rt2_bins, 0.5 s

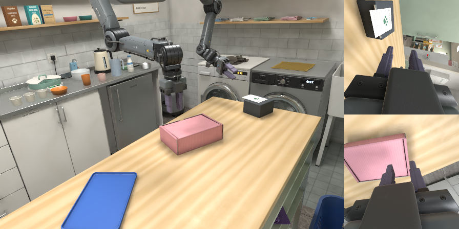R 519 -101 196, -1 0 -100, 4 -100 0, 34. L 274 422 195, 93 7 -36, 37 -13 92, 36. Base. Camera 1306 -519 559, -81 42 -40, 48 88 -6

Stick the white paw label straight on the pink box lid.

0 128 127 128 127 128 126 162 135 149 110 100 124 145 156 128 128 128
